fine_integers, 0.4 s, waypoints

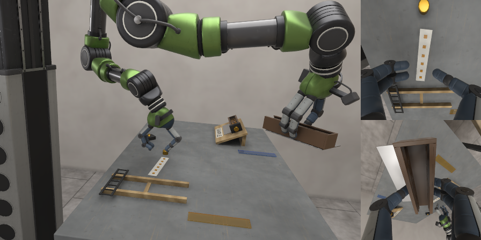R 715 -188 242, -18 16 -97, -76 -65 3, 38, tips 0 -27 145, 12 28 146, -12 28 146. L 353 31 59, 0 0 -100, 99 -12 0, 42, tips 0 30 129, 12 -29 130, -12 -29 130. Base. Camera 490 -808 408, -8 96 -27, 99 10 7
71546,-18819,24219,-27641,12807,3618,3763,0,-2672,14522,1151,2804,14571,-1152,2798,14572,35286,3126,5903,-23469,-20844,60,4166,0,2992,12922,1151,-2884,13040,-1152,-2885,13040,0,0,0

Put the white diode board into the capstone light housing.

71526,-18817,24403,-27639,12804,3597,2279,0,203,13420,1151,481,13850,-1151,473,13856,35628,2899,-451,-23553,-20738,72,4216,0,3060,12948,1151,-2940,13052,-1152,-2940,13052,0,-13,-3
